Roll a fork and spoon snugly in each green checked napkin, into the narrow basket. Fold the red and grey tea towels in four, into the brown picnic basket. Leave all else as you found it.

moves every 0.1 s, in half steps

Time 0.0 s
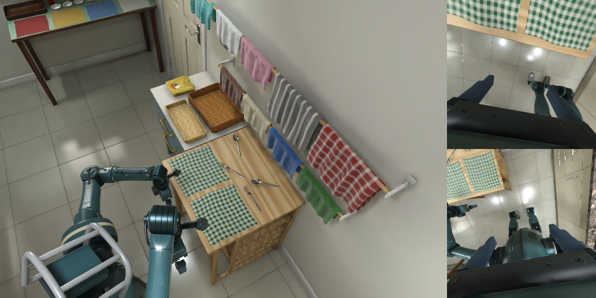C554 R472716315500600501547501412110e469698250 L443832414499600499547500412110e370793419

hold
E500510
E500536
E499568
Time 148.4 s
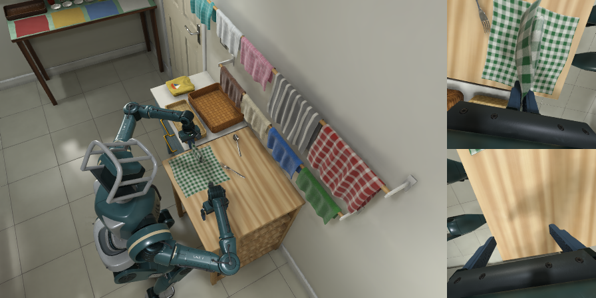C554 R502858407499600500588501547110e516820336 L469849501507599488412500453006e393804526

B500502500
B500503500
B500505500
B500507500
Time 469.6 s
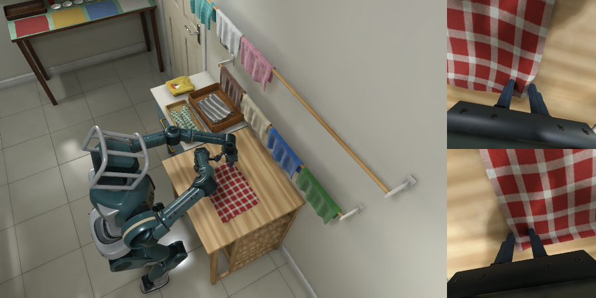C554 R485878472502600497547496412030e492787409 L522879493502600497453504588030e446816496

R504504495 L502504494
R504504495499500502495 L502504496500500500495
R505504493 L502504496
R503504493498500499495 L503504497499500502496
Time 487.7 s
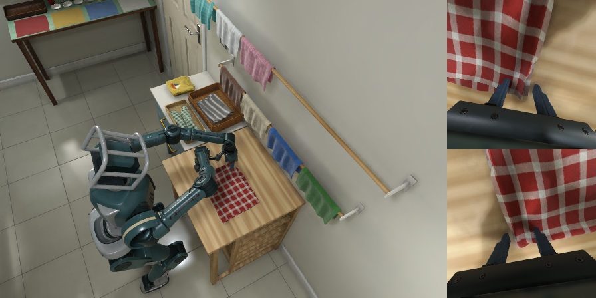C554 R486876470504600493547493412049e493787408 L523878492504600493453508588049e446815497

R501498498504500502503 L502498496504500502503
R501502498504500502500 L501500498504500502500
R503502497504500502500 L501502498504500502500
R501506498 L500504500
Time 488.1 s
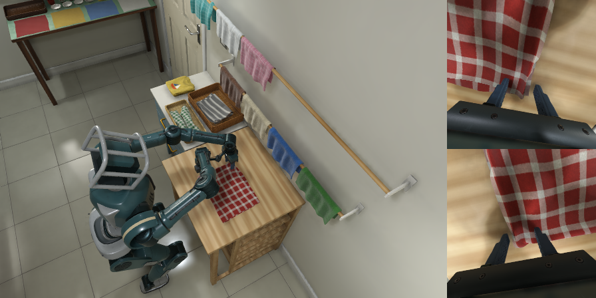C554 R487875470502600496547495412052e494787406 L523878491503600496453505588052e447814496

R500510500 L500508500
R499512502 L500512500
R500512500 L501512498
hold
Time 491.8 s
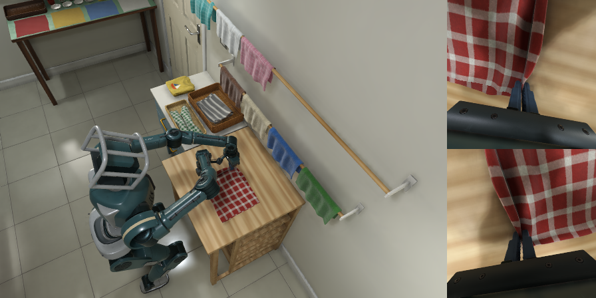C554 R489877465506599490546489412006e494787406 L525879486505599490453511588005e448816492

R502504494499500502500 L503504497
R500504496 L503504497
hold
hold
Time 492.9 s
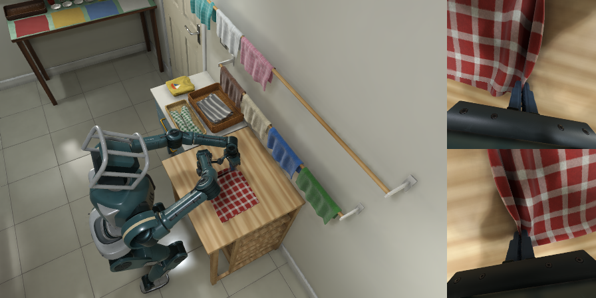C554 R490876463506599490547488413004e495786404 L526878484505599489453512587004e449816491

R503480493 L503476493
R505476493498500499500 L503474493498498499500
R506474492 L504474491
R505474489498498499500 L505474489498500499500
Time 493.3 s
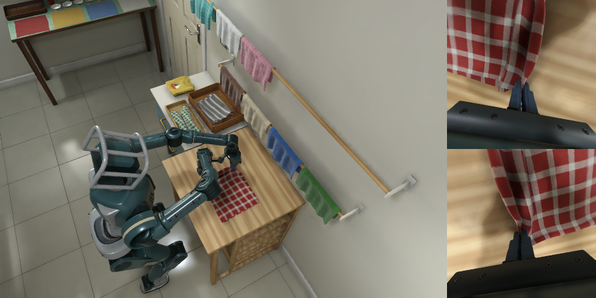C554 R491870462507599489548487413004e495783402 L527872483506599488452513587004e449813492

R505470487496496498500 L505470487498498499500e500480500
R506468485496496498500e499476487 L504468486496496498500e501478507
R509466480496496498500e501470483 L504464486496494498500
R509462478498496499500e502468479 L504464486497494497504
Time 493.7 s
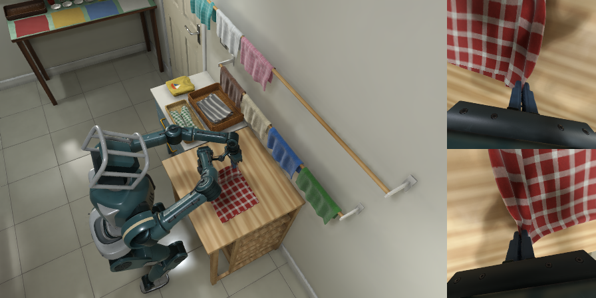C554 R492864459508599487550485415004e495778399 L528866480508599487450515585004e449809493

R509472480496496498500 L504474486499496497500
R505480487496496498500 L503480493498496499500
R503490493 L502488496
L501496498
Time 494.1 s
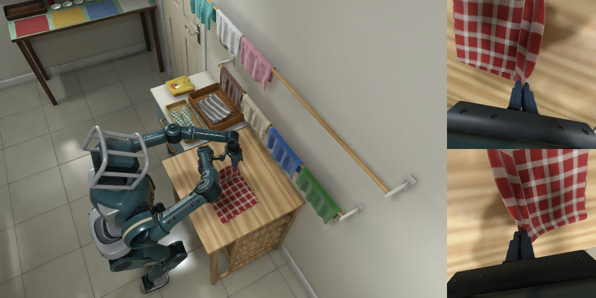C554 R494860456509599486552483416004e495775396 L528861478509599486448517583004e449807493

hold
hold
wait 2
R502490496498494499500 L499492497498496499500
R503478488496490498500 L501480494497492497500
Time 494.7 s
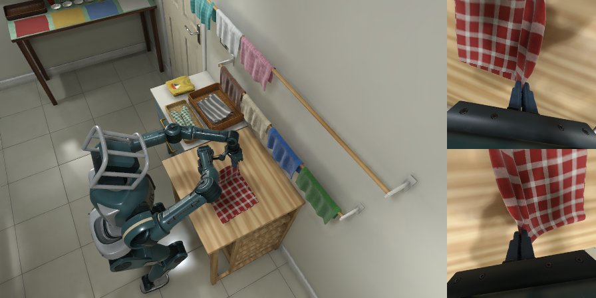C554 R494859455510598485553482417004e495775396 L528861478509598485447517583004e448807493

R506462481494490498500 L502462490495490496500
R508452477494492498500 L501452487494490498500
R509448473496492498500 L498448488494490498500
R509448473497490497500e493466471 L496448490495490496500
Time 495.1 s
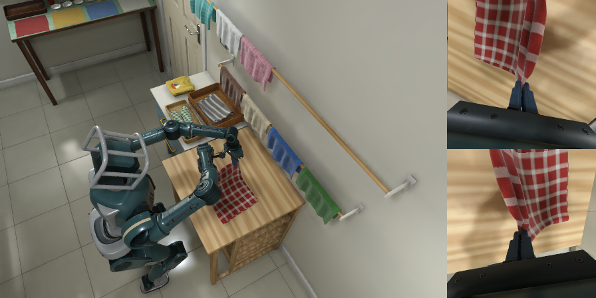C554 R495849450513598483559479422004e495770391 L528850475513598483441522578004e447803496

R508450475493484495500 L494450493496484494500
R508454475492480492500 L491454496494480493500
R510458476492478492500 L488456497492476492500e475478539
R511458474492476492500 L485458500492476492500
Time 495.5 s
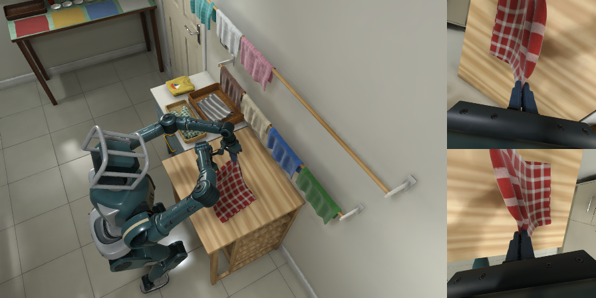C554 R497839445521596481568472433004e494763385 L526841474521596481431528567004e443799502

R508458475492476492500 L482458501492478492500
R508456477492476492500 L480458502492478492500
R509456480492476492500 L477458503492476492500
R509458480492478492500 L477458503492476492500
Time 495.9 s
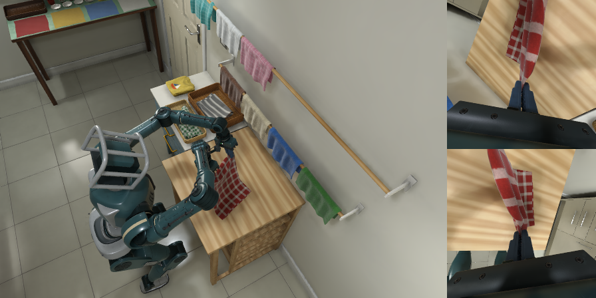C554 R499830440530594481577465447004e492759380 L522832475530593481423535553004e437796511

R507460483493478491500 L479458504492476492500
R508460486493476491500e484478480 L479460504493476491500
R508460491494476489500e484478480 L477462503496478490500e469480528
R509462493497478488500e484480480 L477462503497478488500
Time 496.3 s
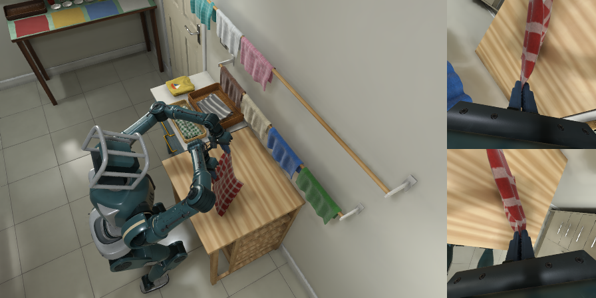C554 R501821437540590483582457463003e489754376 L517823476540590483418543537004e431793517

R509462495497478488500 L476462505497478488500
R510464496497478488500 L478464506497476486500
R512462497497476486500 L475464507495476485500
R510464496497476486500 L473462506495476485500
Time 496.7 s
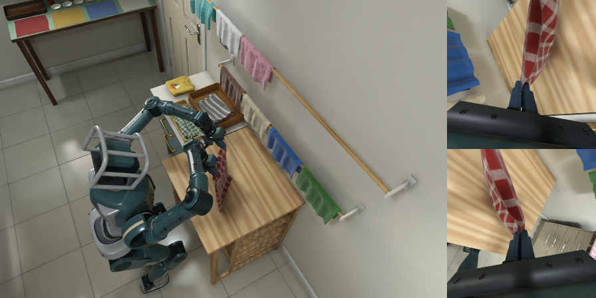C554 R503813436551585489582448478003e487751371 L512815477552585489418553522004e424789522

R509464499497476486500 L473464506497478488500
R509464499495476485500 L473464506497478488500
R509466499495478485500 L473466506497476486500
R508466501497478486500 L473466506497476486500e471478512
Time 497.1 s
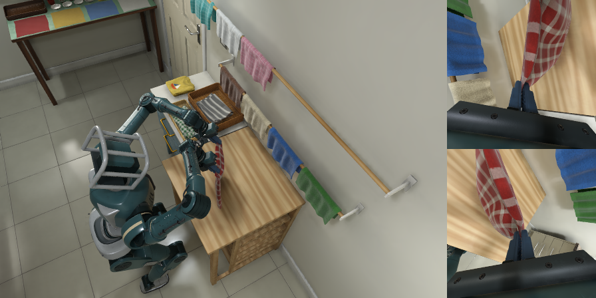C554 R505806436561579496579439493003e485749367 L506808478561579497421561507004e417786525

R509468504497476486500 L475468507497476486500
R509468504497476486500 L475468507497478486500
R507468505499478487500e490490478 L476468505499478487500
R508466508502480486500e488490477 L476468505501480487500
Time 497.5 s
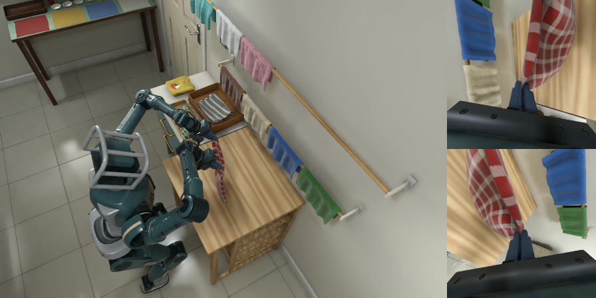C554 R506799437569572507572431506003e484747362 L501801480569572507428569494004e412782527

R509466510504482486500 L474466504504480486500
R510466513504482486500 L473466506504480486500
R512464514504480486500 L473464506504480486500
R509466515504480486500 L474466504504480486500
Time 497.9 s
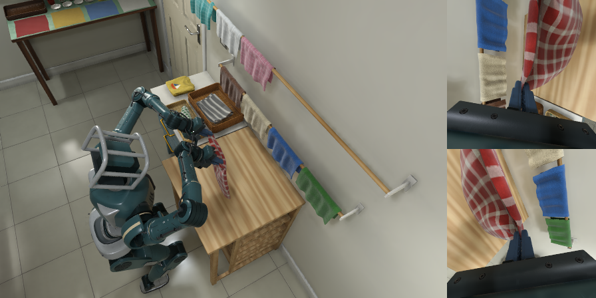C554 R509792440574565519563424514003e483746358 L495793481574565519437576486004e409778527

R509468515504480486500 L474468504505480487500
R509470515504482484500 L476470505505482487500
R510474513504482484500 L481474505504482486500
R508478512504480486500 L483478504504480486500
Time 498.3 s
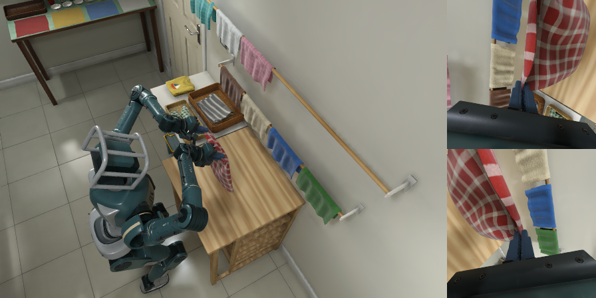C554 R510786443576556532553417520003e483747354 L491787482577556531448583480004e408774526

R505484509504480486500 L488484503504480486500
R504488506504482486500 L491488505503480488500
R502494505501490492500 L496494505501488492500
L499498502
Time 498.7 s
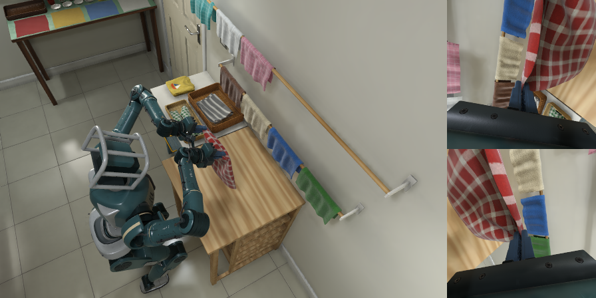C554 R511783445576550541544413524003e484749350 L489785482577550541456587476004e409771523

R500500500500500500500
hold
hold
hold
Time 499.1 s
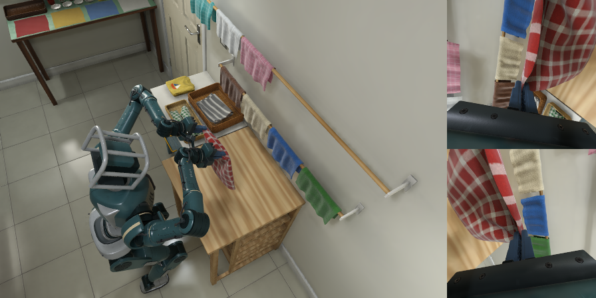C554 R511783445576550541544413524003e484749350 L489785482577550541456587476004e410771523

hold
hold
hold
hold
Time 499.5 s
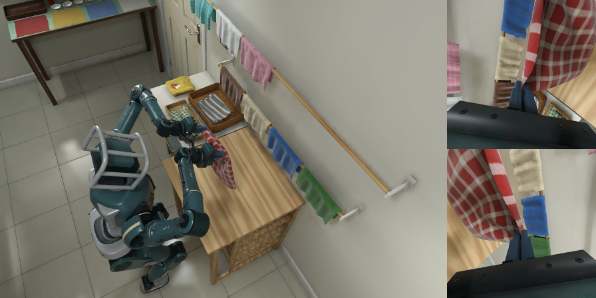C554 R511783445576550541544413523003e484749350 L489785482577550540456587476004e409771523

hold
hold
hold
hold
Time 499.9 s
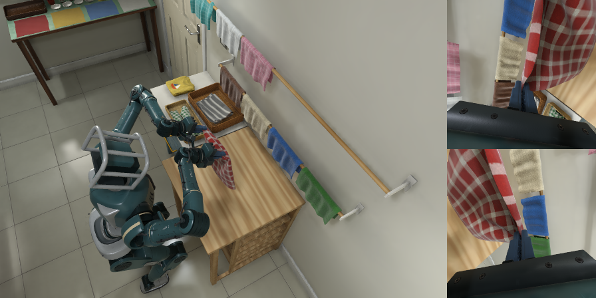C554 R511783445576550541544413523003e484749350 L489785482577550540456587476004e409771523

B500502500
B500504500
B500507500
B500510500
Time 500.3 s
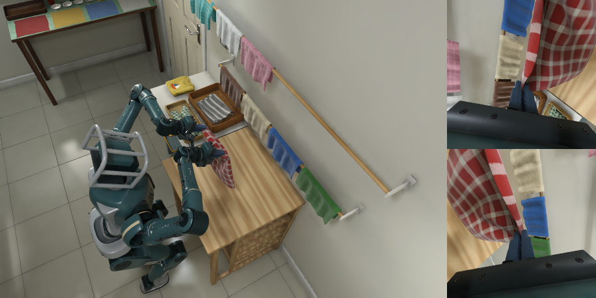C554 R510783446576550541544413523003e484749351 L488785484577550541456587477004e409771525

B500513500
B500516500
B500519500
B500522500
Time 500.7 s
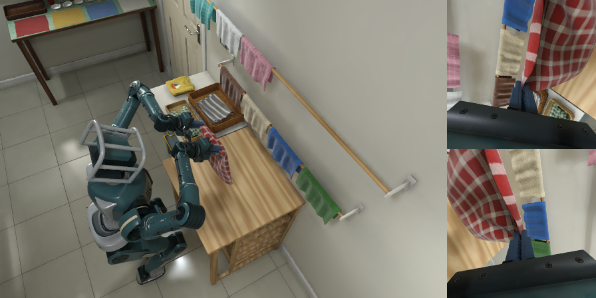C554 R506783453576550541544413523003e481749357 L485785490577550541456587476004e406771531

B500524500
B500526500
B500528500
B500531500
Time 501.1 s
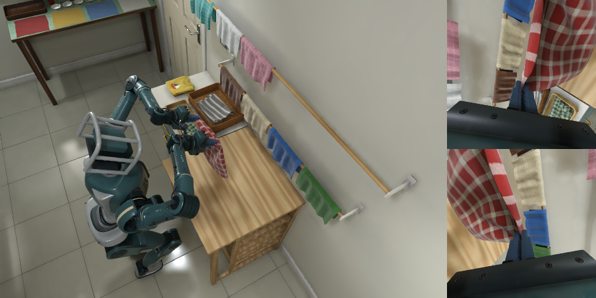C554 R501783461576550541544413523003e475749366 L480785499577550541456587477004e400771540

B500533500
B500534500
B500536500
B500537499
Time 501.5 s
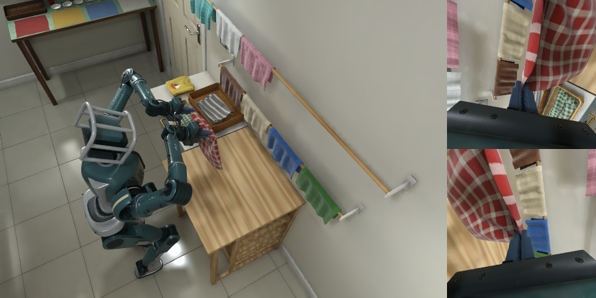C554 R493783476576550541544413523003e468749379 L472785513577550540456587477004e393771553

B500539499
B500539500
B500539500
B500540500
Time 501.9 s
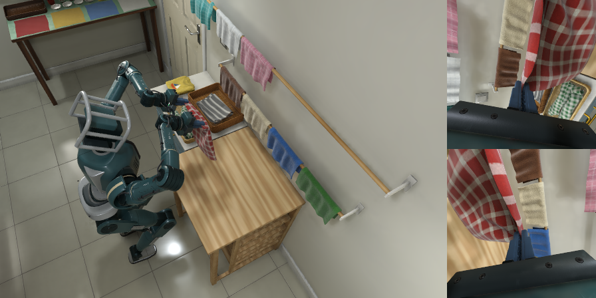C554 R485783490576550541544413523003e460749394 L464785528577550540456587477004e385771567

B500541500
B500541500
B500540500
B500539500
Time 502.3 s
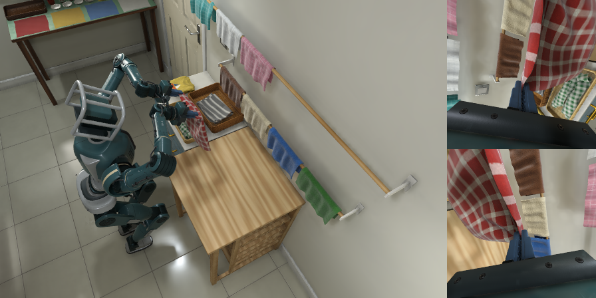C554 R477783506576550541544413523003e452749409 L456785543577550540456587477004e377771583

B500539500
B500538500
B500536500
B500535500
